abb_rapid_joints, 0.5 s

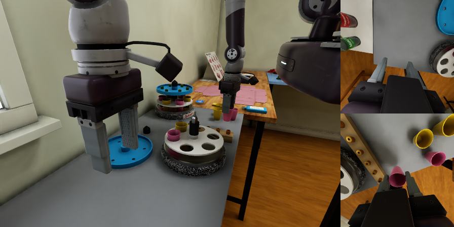R joints 9 23 61 104 3 -8 1, 279 -226 105, 0 -1 -100, -22 -97 1, 44. L joints 25 32 19 109 0 20 -26, 383 339 212, 0 0 -100, -1 -100 0, 55. Torso joints 869. Base. Camera 209 515 370, 39 -84 -38, -91 -42 -1
T_ROB_R: MoveAbsJ [9.4,22.5,61.2,103.8,2.5,-7.6,1.0], vmax, fine, tool0;
T_ROB_R: g_MoveTo 44.1;
T_ROB_L: MoveAbsJ [25.0,32.0,19.5,108.6,0.0,19.8,-25.8], vmax, fine, tool0;
T_ROB_L: g_MoveTo 54.9;
Set_torso [868.9];
Set_base [0.0,0.0,0.0];

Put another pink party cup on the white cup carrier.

T_ROB_R: MoveAbsJ [-13.0,25.4,44.5,109.1,-1.7,1.2,20.5], vmax, fine, tool0;
T_ROB_R: g_MoveTo 42.1;
T_ROB_L: MoveAbsJ [25.1,29.9,24.4,105.3,0.1,20.2,-25.9], vmax, fine, tool0;
Set_torso [872.2];
